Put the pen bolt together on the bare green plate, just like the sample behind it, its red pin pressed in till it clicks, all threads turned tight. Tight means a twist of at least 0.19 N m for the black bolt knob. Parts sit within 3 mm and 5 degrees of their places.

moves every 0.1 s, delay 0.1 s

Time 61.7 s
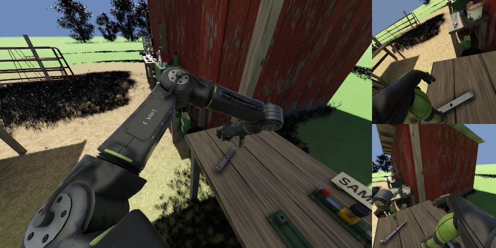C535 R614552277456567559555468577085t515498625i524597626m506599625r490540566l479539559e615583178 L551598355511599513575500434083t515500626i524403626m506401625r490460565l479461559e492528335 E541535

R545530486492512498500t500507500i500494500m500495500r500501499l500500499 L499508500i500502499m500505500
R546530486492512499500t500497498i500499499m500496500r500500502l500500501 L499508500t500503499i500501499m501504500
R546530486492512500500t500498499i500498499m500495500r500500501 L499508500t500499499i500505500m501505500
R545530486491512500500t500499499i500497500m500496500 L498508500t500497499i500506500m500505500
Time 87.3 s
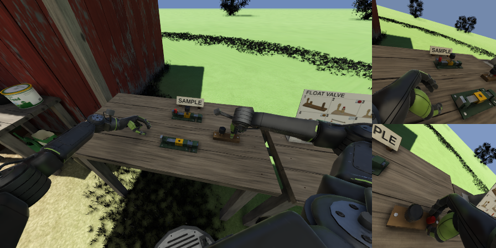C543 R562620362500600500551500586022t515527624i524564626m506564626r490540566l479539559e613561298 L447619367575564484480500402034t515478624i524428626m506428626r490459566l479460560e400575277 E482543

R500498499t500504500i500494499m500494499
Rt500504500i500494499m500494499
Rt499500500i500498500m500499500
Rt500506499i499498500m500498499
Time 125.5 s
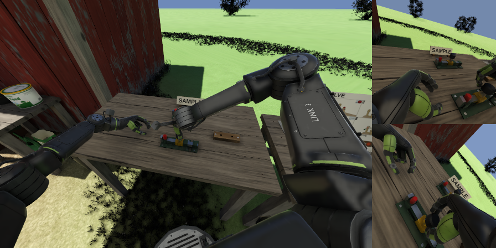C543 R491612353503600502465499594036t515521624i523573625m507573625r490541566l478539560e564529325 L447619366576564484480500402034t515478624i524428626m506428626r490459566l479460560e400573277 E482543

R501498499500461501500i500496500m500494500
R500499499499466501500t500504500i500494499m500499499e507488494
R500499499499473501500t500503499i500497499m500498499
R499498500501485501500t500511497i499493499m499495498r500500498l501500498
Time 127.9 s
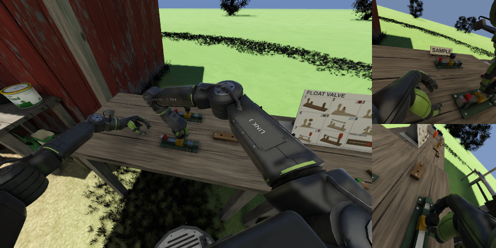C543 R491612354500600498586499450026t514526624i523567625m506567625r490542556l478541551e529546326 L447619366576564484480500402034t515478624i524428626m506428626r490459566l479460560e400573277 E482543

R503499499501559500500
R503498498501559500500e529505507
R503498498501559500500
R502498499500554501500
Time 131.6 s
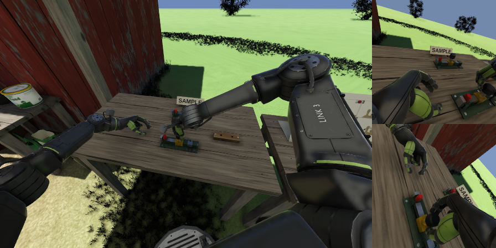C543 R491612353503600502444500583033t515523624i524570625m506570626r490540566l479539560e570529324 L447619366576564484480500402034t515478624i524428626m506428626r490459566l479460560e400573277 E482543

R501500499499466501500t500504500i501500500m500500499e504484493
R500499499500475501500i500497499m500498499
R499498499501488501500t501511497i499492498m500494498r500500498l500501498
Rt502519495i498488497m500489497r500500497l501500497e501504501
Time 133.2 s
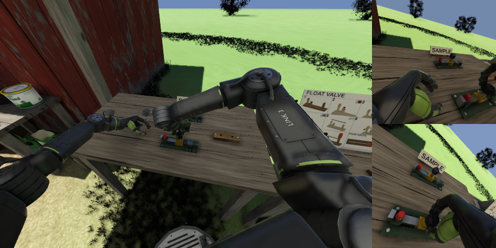C543 R491612354502600499556499583026t514525624i524566625m506567625r490541557l479541552e550538329 L447619366576564484480500402034t515478624i524428626m506428626r490459566l479460560e400573277 E482543

R501499500500560499500r500501499
R501498500500559500500e467512496
R502498500500559500500e471509495
R502498500501560500500
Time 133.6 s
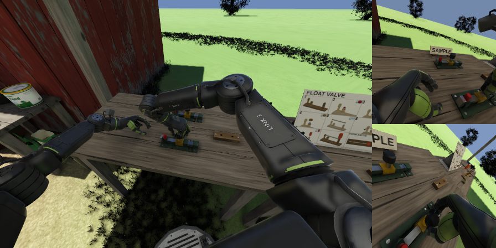C543 R491612354501600497600499509026t514526624i524567625m506567625r490542556l478542551e534542327 L447619366576564484480500402034t515478624i524428626m506428626r490459566l479460560e400573277 E482543

R502498499501559500500
R503498499500559501500
R503498499500559500500
R503498499500559500500
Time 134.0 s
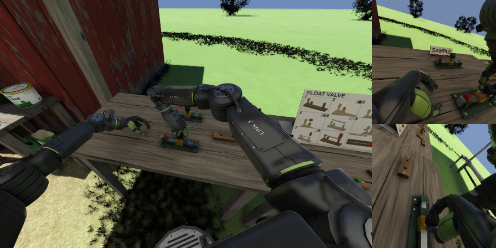C543 R491612353498600498570500429026t514526624i524567625m506567625r490542556l478542551e529548327 L447619366576564484480500402034t515478624i524428626m506428626r490459566l479460560e400573276 E482543

R503498499501559500500
R502498498501559500500e544501508
R502498498500550500500
R502498499500528501500
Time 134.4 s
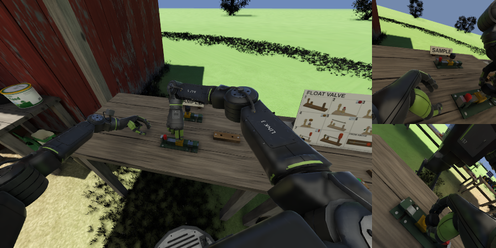C543 R491613353498600500485499401026t514526624i524567625m506567625r490542556l478542551e546551329 L447619366576564484480500402034t515478624i524428626m506428626r490459566l479460560e400573276 E482543

Rt505522494i498489497m500489496
hold
hold
Rt503513497i499493498m499493498
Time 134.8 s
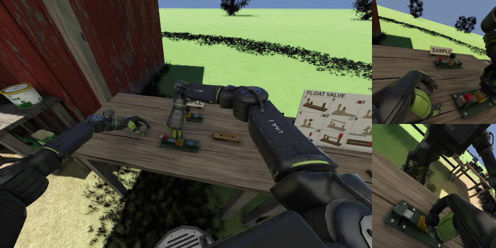C543 R491613353497600500477499403026t515526624i524567625m507567625r490542556l478542551e549551330 L447619366576564484480500402034t515478624i524428626m506428626r490459566l479460560e400573276 E482543

Rt500502500i500499500m500499500
Rt499498500i500502500m500502500
Rt499496500i500504500m500504500
Ri500504500m500504500
hold
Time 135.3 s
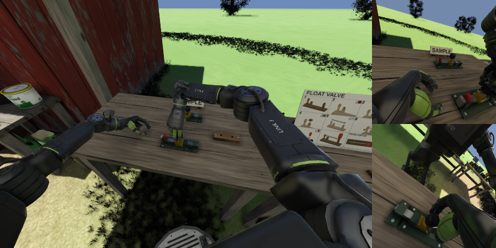C543 R492612353497600500477500403031t514523624i524569625m506570626r490542556l478542551e549551330 L447619366576564484480500402034t515478624i524428626m506428626r490459566l479460560e400573276 E482543

Rt501499500r500499502l500499502
Rt501499500i500501500r500499504l500499503
R500499498500491500500l501497504
R500499499501469500500r500499506l501499505
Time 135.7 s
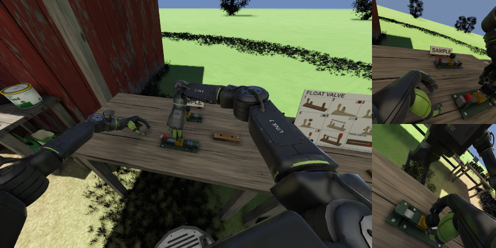C543 R492612353497600500478500402036t514521624i524572626m506572626r490541559l478541553e549551330 L447619366576564484480500402034t515478624i524428626m506428626r490459566l479460560e400573277 E482543

R500499499501449500500
R499499499500442499500r500499505l500500503
R499499499500441499500r500500502
R500498499500440500500t501500500r500500502l500500502
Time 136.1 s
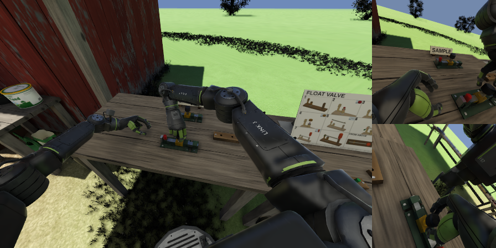C543 R492613354498600499557500418036t514521624i524573626m506572626r490540565l479539558e531551327 L447619366576564484480500402034t515478624i524428626m506428626r490459566l479460560e400573276 E482543

R501498499500440500500e490483496
R501499499500440499500
R501499499500441499500
R500499499500442500500
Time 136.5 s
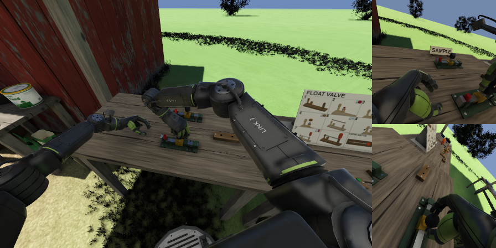C543 R491612354501600498600499493037t515521624i524573626m506572626r490540566l478539559e531542327 L447619366576564484480500402034t515478624i524428626m506428626r490459566l479460560e400573277 E482543

R500499499500441500500
R500499498500441500500
R500499498500442500500
R501499498500442500500
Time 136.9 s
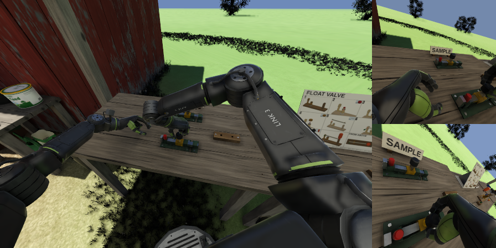C543 R491612354503600499569499572037t515521624i524573626m506572626r490540566l478539559e542534327 L447619366576564484480500402034t515478624i524428626m506428626r490459566l479460560e400573277 E482543

R501499498499441500500e542485498
R500499498499441500500
R500499498500441500500
R501499498500441501500
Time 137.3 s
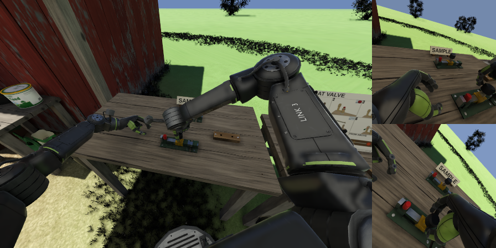C543 R491612353503600501499499600037t515521624i524573626m506572626r490540566l478539559e556529327 L447619366576564484480500402034t515478624i524428626m506428626r490459566l479460560e400573277 E482543

R502499498500445501500t500505500i500494500m500494499e544498490
R502498499500455501500
R501499499500464500500i500494500m500494500
R500499499499468500500t499500500i500498500m500499500e501486495
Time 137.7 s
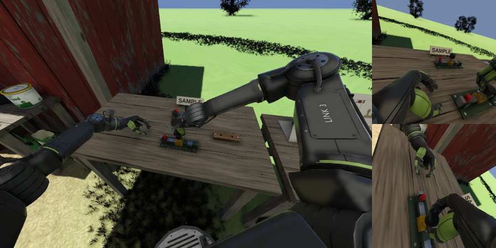C543 R491612353502600503431499573029t516524624i524569626m506568625r490540566l478539559e573528323 L447619366576564484480500402034t515478624i524428626m506428626r490459566l479460560e399573277 E482543

R500499499500477501500t500511497i499493498m500495498r500500499l500500499
Rt501521494i498488497m500491496r500500497l501500497
R500499499500498500500t502527491i498486496m500488495e501504501
Rr500500497e502507502
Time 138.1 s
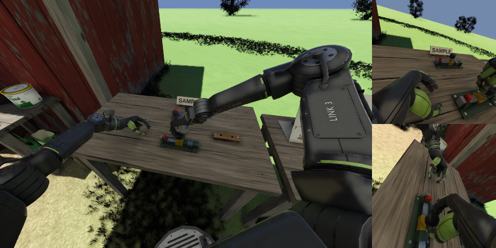C543 R491612353501600503415499552026t515526624i524567626m506567625r490540564l479539557e575525321 L447619366576564484480500402034t515478624i524428626m506428626r490459566l479460560e400573277 E482543

R500499498500511500500i498485495m499487495r500500497l501500498e506515503
R499499498500526500500t502526492l500500498e507527506
R500499500500535500500i498486496r500500497l500500498e501530508
R500499501500543500500t505526491r500500497l500500498
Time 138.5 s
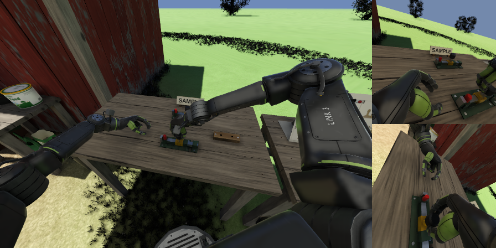C543 R491612352502600502430499571026t513526624i524567625m506567625r490540561l479540555e577531322 L447619366576564484480500402034t515478624i524428626m506428626r490459566l479460560e400573277 E482543

R500499500500549500500
R499499500501553499500r500501497l500501498
R500499500501553499500
R500499500501554499500
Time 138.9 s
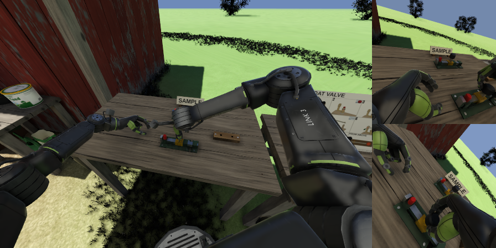C543 R491612353502600501504499600026t514526624i525567625m506567625r491541557l479540552e561537328 L447619366576564484480500402034t515478624i524428626m506428626r490459566l479460560e400573277 E482543

R500499501500554500500r499501499l500501499e450501503
R501498501500553500500
R501498500500553499500
R501499500500554499500t506526491r500502499l500501499e462508497
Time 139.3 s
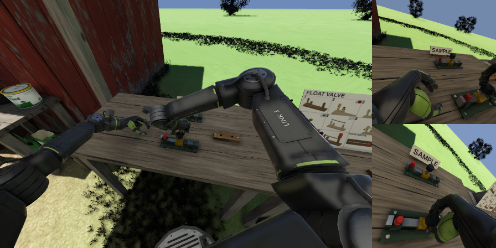C543 R491612354502600499567499575026t514526624i525567625m506567625r490542557l478541551e547538329 L447619366576564484480500402034t515478624i524428626m506428626r490459566l479460560e400573277 E482543

R502498500500554500500
R502498500500554500500e473511496
R502499499500553500500e475510496
R502498499501552500500
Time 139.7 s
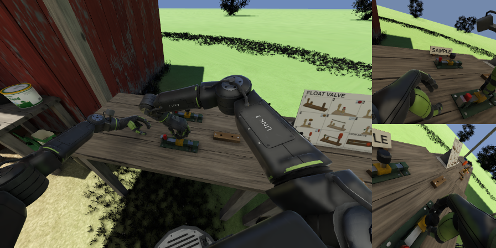C543 R491612354501600497600500504026t515526624i525567626m506567625r490543556l478542551e534543327 L447619366576564484480500402034t515478624i524428626m506428626r490459566l479460560e400573277 E482543

R502498499501553500500
R503498499500553500500
R503498499500551500500
R503498499500535500500
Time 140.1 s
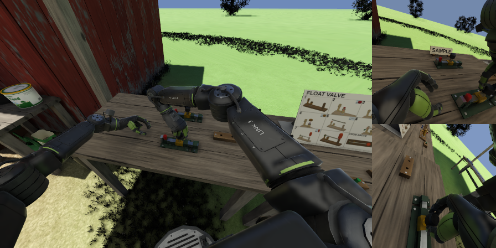C543 R491613353499600498567500426026t515526624i525567626m506567625r490543556l478542551e530550327 L447619366576564484480500402034t515478624i524428626m506428626r490459566l479460560e400573276 E482543

R502498499500515500500
hold
hold
R502498499500511500500
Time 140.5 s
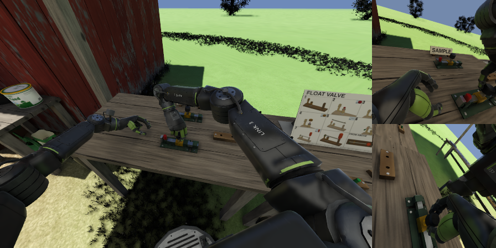C543 R491613353498600498557499418025t513526624i525566625m506567625r490543556l478542551e531551327 L447619366576564484480500402034t515478624i524428626m506428626r490459566l479460560e400573276 E482543

R502498499500520500500
R502498499500515500500t509526492i497486496
hold
hold
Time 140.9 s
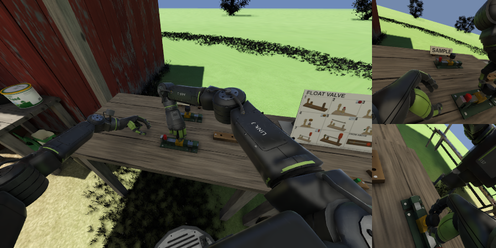C543 R492613354498600498541499409025t511526624i524566625m506568625r490543556l478542551e533552328 L447619366576564484480500402034t515478624i524428626m506428626r490459566l479460560e400573276 E482543

Rt512527491
R501498498500502500500
R501498498500507500500
R501498499500512500500
R501498499500509501500t513527491i497486495
